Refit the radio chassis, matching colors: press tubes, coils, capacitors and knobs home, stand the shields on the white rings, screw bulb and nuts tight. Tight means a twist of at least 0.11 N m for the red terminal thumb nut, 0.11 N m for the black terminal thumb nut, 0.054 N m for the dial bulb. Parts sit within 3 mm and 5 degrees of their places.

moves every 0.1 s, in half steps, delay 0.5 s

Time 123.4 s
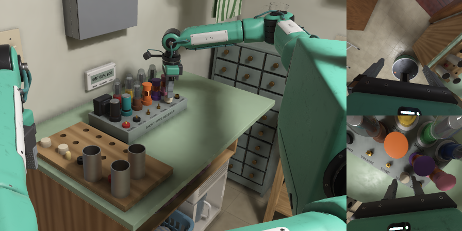C529 R502644554500600500485500599039e593569539 L436603364500600500515500599110e473565281

hold
R502510499
R502516499
R502520499
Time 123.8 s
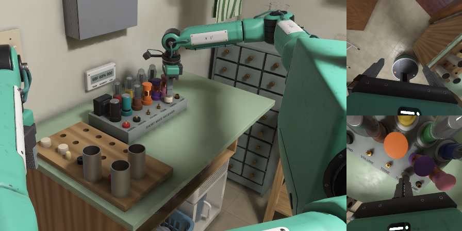C529 R502644554500600500485500599003e593569539 L436603364500600500515500599110e473565281

R502518499
R502526499
R502534499
hold
R503534498
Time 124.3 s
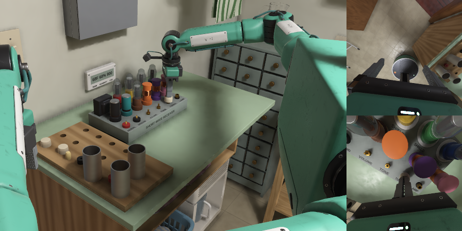C529 R502646554500600500485500599003e592569539 L436602364500600500515500599110e473565281

hold
hold
R503518498
R502504499
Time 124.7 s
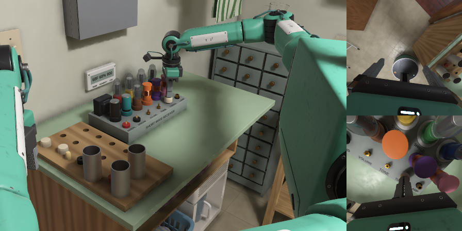C529 R502646554499600500485500599003e592569539 L436603364500600500515500599110e473565281

R502500499
hold
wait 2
R500478497
R500452497
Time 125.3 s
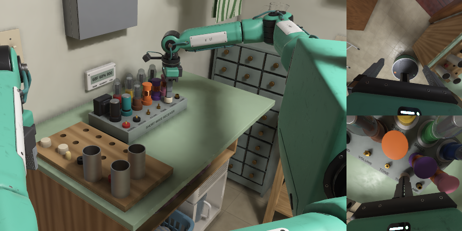C529 R502646554500600500485500599003e592570539 L436603364500600500515500599110e473565281

R503424498
R499408496
R482410481
R463426460500502500539
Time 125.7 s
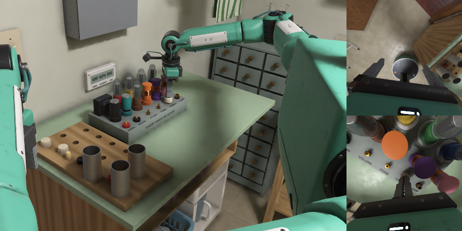C529 R502645554500600500485500599003e592569539 L436602364500600500515500599110e473565281

R443454441500504500500
R429480427500508500500e430486499
R425500422500510500500e423484497
R426510423500512500500e424484494
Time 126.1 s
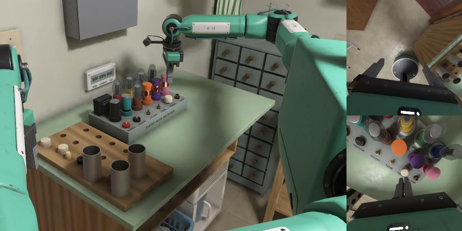C529 R502628554499600500485500599003e594569539 L436602364500600500515500599110e473565281

R426512423500514500500
R425510422501514502500
R425512422501512502500
R425514422498512501500
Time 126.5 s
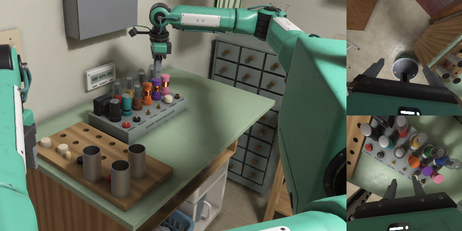C529 R488620540499600500489500599042e584567540 L436602364500600500515500599110e473565281

R423512423498514501500
R423512423501514502500
R426512423501512502500e409494463
R426512423500512500500e412492457
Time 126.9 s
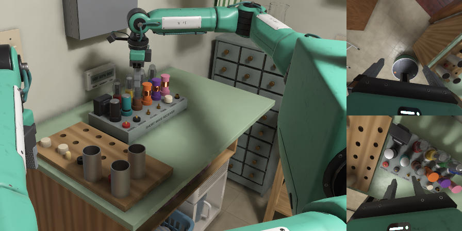C529 R472622524500600500499500600042e567564538 L436602364500600500515500599110e473565281

R426512423498514501500
R425512422500514503500
R424512425501512502500
R427516425501512502500
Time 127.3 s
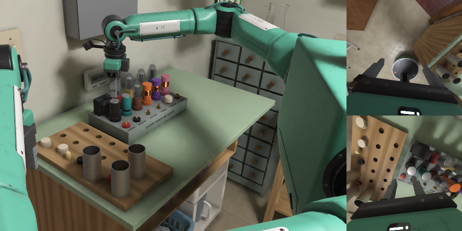C529 R455624507499600500509500600042e548564532 L436603364500600500515500599110e473565281

R429528427501508502500
R434540433501504502500
R452558449
R472572468
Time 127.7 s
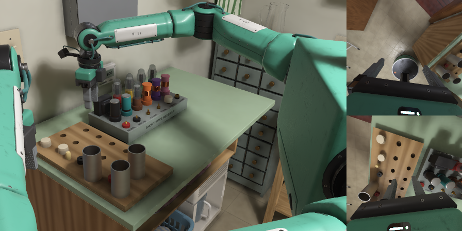C529 R438627490499600500519500598042e529563522 L436603364500600500515500599110e473565281

R490570487498500501500
R498560497
R503544500
R503528500
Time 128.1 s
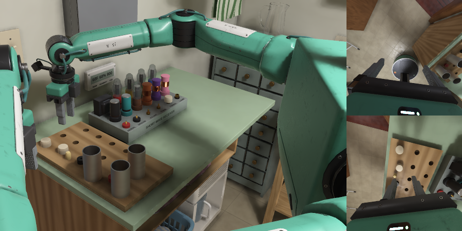C529 R423634475499600501524499597042e512566508 L436603364500600500515500599110e473565281

R503514500
hold
hold
R503512500
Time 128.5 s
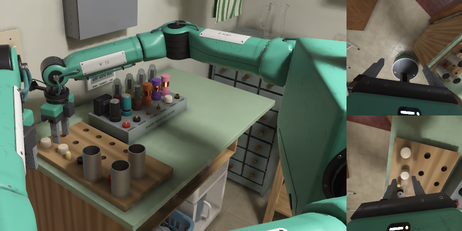C529 R420648472499600500524500597042e507574502 L436603364500600500515500599110e473565281

R503526500
R503532500
R503530500
R502522499
R502514499
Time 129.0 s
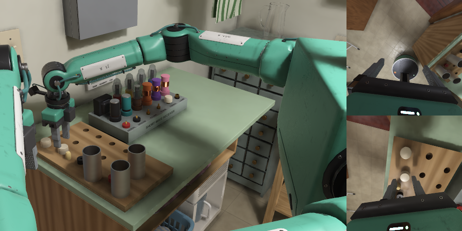C529 R420651473499600500524500597042e507576502 L436603364500600500515500599110e474565281

R502508499
hold
hold
hold
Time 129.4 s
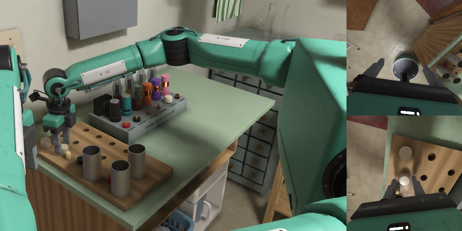C529 R420656473499600500524500597042e507579501 L436603364500600500515500599110e474565281

R503500500500500500460
R503500500500500500460
R502500499500500500460
hold
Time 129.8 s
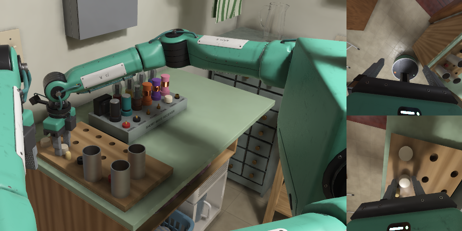C529 R420658473499600500524500597042e507580500 L436603364500600500515500599110e473565281

hold
R503500500500500500469
hold
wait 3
R502478499
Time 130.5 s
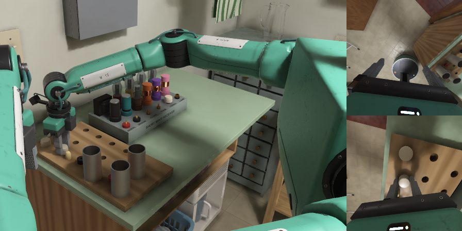C529 R420658473499600500524500597031e507580500 L436603364500600500515500599110e473565281

R503450500e503470507
R508422504e506452513
R517410512e516454523
R537418534e535458544
R559438555
R575458568
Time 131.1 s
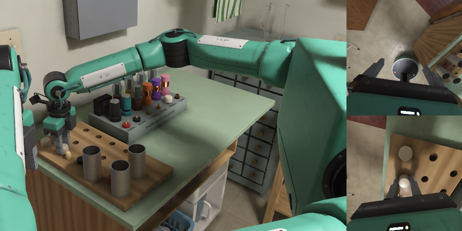C529 R420657473499600500524500597031e507579501 L436603364500600500515500599110e474565281

R581472573
R583482575
R581486573
R581488573
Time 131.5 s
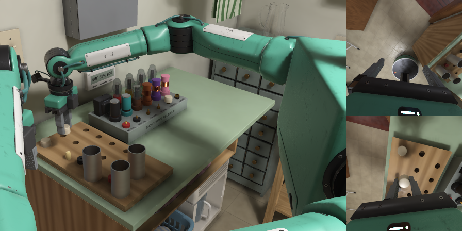C529 R424639476499600500524500597031e512569507 L436603364500600500515500599110e473565281

R583486575
R583484575
R583484575
R583486575
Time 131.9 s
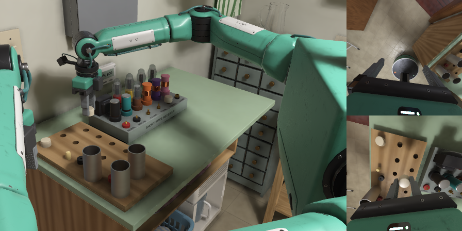C529 R441632492499600500524500597031e529565522 L436602364500600500515500599110e473565281

R581486573e587494523
R581488573
R583490572
R581500573
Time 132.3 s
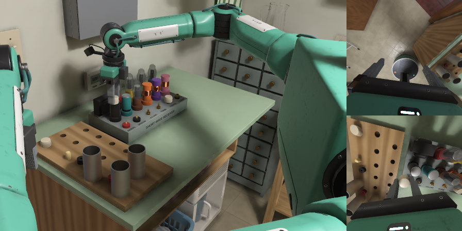C529 R458629508499600500524500597031e549565533 L436603364500600500515500599110e473565281

R576514570
R560544552
R538566531
R518572513
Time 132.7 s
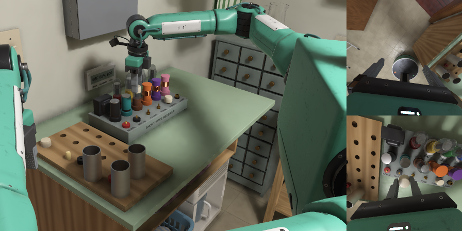C529 R476626525499600500524500597031e569565538 L436602364500600500515500599110e473565281

R507562502
R502546499
R502528499
R502514499
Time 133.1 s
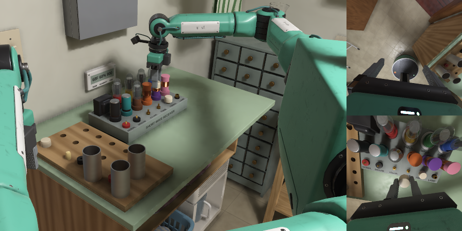C529 R491630540499600500524501597031e585568540 L436602364500600500515500599110e473565281

hold
hold
hold
R502504499
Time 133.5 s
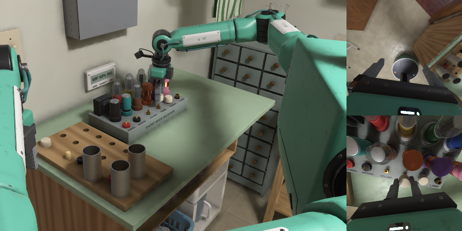C529 R493643542499600500524500597031e585569540 L436603364500600500515500599110e473565281

R502508499
R500508497
hold
hold
hold
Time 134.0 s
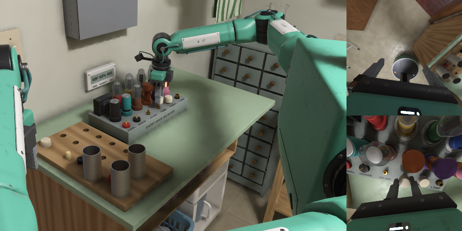C529 R493645542499600500524500597031e585569540 L436603364500600500515500599110e473565281

R504504499
R503508500
R502508499
R500508497
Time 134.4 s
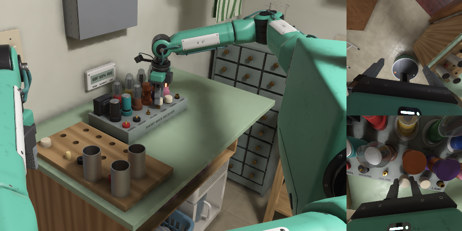C529 R493646542499600500524500597031e584569540 L436603364500600500515500599110e473565281

hold
hold
hold
R502506499
R502514499
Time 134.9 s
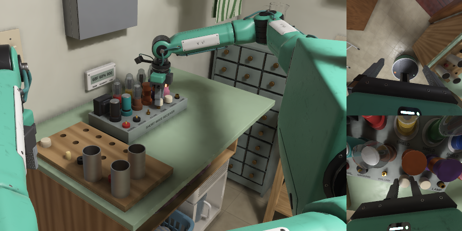C529 R493647542499600500524500597031e584570540 L436603364500600500515500599110e473565281

R503518498
R503518498
R503526498499500498500
R503532498
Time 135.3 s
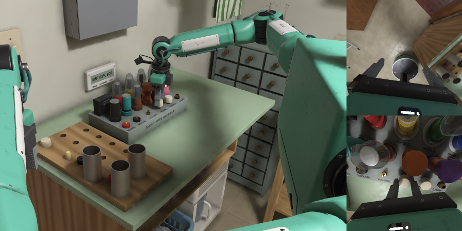C529 R493648542499600500524500597031e584570540 L436603364500600500515500599110e473565281

hold
R503532498
hold
hold
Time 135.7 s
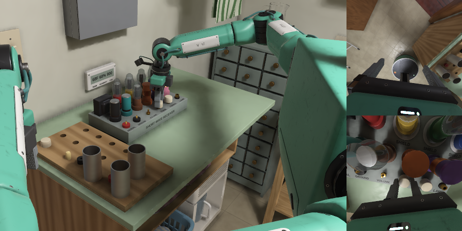C529 R493649542499600501524500597031e584570540 L436602364500600500515500599110e473565281

R503514498
R503502498499500498510
R503500498
hold
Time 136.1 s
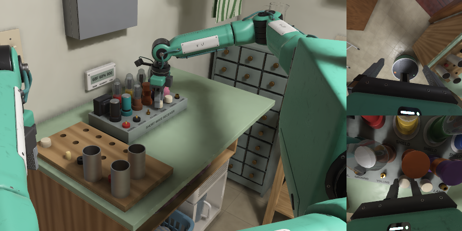C529 R493650542499600500524500597031e583570540 L436603364500600500515500599110e473565282

hold
R502496499
R502484499
R502472499
R500472497
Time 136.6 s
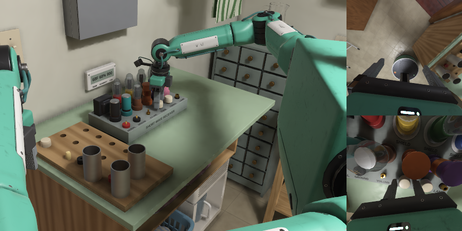C529 R493650542500600500524500597041e583570540 L436603364500600500515500599110e473565281

R503480498
R502490499
hold
hold
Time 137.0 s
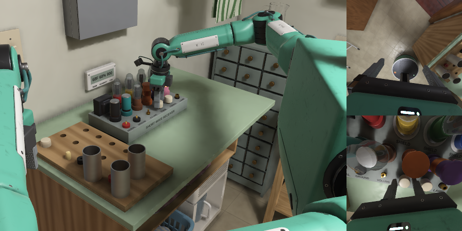C529 R493649542500600500524500597041e584570540 L436602364500600500515500599110e473565281

R502500499500500500466
hold
hold
hold
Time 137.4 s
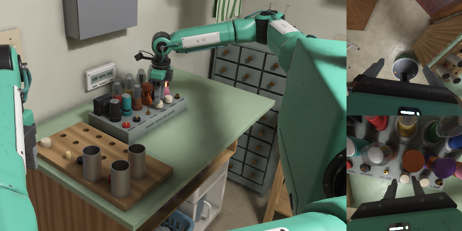C529 R493644542500600500524500597041e585569540 L436603364500600500515500599110e473565281

hold
hold
R503508498
R502516496
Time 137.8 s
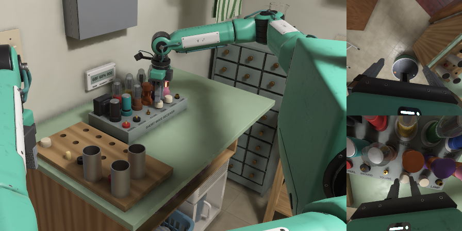C529 R493644542500600500524500597017e585569540 L436603364500600500515500599110e473565281

R500520497
R502520499
R502526499
R502534499
hold
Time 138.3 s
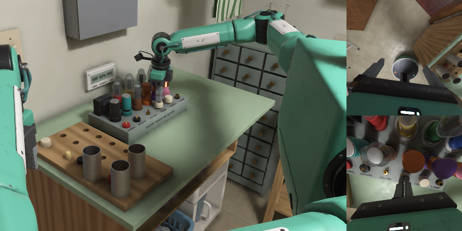C529 R493645542500600500524500597003e585570540 L436603364500600500515500599110e473565281

R503534500
hold
hold
R503518498
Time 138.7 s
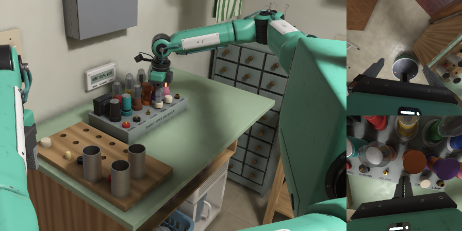C529 R493646542499600500525500597003e584570540 L436602364500600500515500599110e473565281

R503504498
R503500498
hold
hold
hold
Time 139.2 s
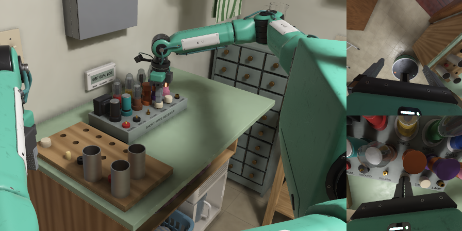C529 R493646542500600500525500597003e584570540 L436603364500600500515500599110e473565282

hold
hold
hold
hold
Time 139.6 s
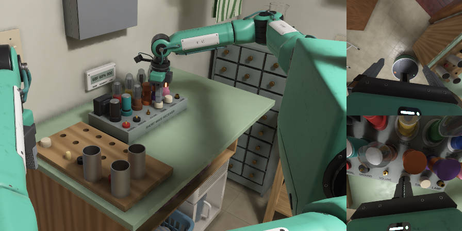C529 R493646541500600500524500597003e584570540 L436603364500600500515500599110e473565281

hold
R502478499
R502452499
R502426499
R496410495
R475412482e479482499 Le501500502
R451430465502500499539e450480499
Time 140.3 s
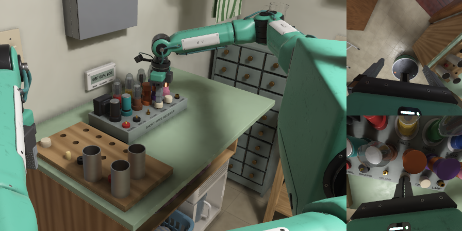C529 R493645541500600500524500597003e584570540 L436603364500600500515500599110e473565281

R430460451502504499500e427482495
R418488442500510500500e411488491
R412504437500512500500e408490487
R413512436500514500500e405488481
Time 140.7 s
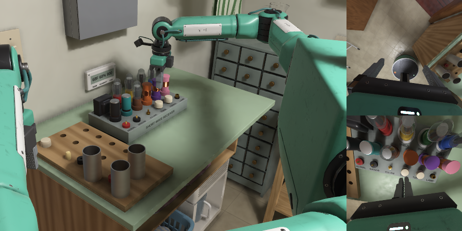C529 R492628541499600500525501597003e586568540 L436602364500600500515500599110e473565281

R413516436501514502500
R413516439501514502500
R413516439500514500500
R413516439498514501500
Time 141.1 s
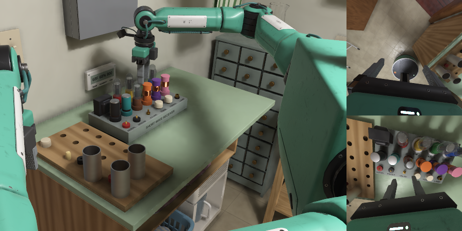C529 R476621530500600500529500596042e572565539 L436603364500600500515500599110e473565281

R413516439500514503500
R414516438501514502500
R413516436501514502500
R412514437501514502500
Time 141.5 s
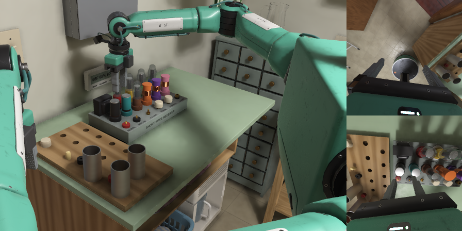C529 R457624517500600500539500592042e551563534 L436603364500600500515500599110e473565281

R413516439501514502500
R413518439501514502500
R414526441501512502500
R419534444
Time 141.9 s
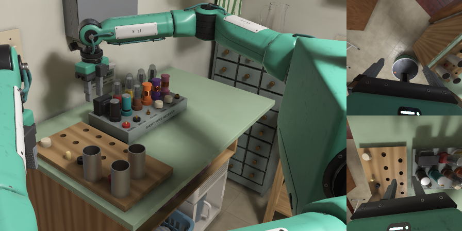C529 R437627503500600500549500587042e531564524 L436603364500600500515500599110e473565281

R433548454501502502500
R453560466
R476562483
R493558495
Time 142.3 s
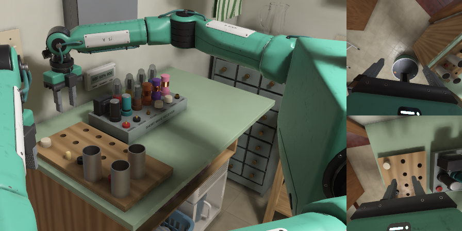C529 R418631490500600500558500582042e512567508 L436603364500600500515500599110e473565281

R501544502
R503528500
hold
R503504500
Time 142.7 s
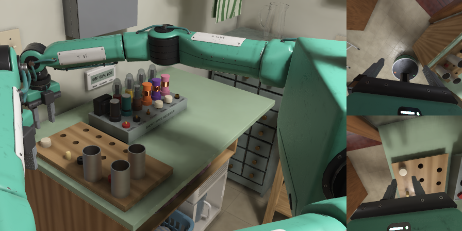C529 R405642481500600501559499581042e498574488 L436603364500600500515500599110e473565281

hold
hold
hold
R502514499
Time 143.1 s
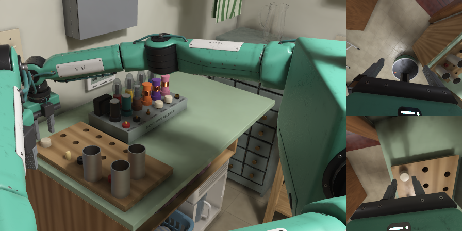C529 R404650480500600501559500581042e497579484 L436603364500600500515500599110e473565281

R502526499498502501500
R503532500
R503528500
R503522500
R503514498
R503508498
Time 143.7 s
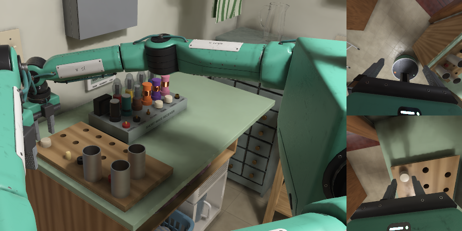C529 R404652481499600501559500581042e496580484 L436603364500600500515500599110e473565281

hold
hold
hold
R503500500500500500460
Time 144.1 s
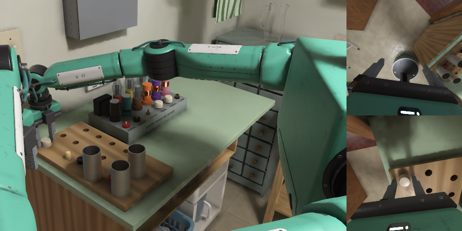C529 R404657481499600500560500580042e496583482 L436603364500600500515500599110e473565281

R503500500500500500460
R502500499500500500460
hold
hold
hold
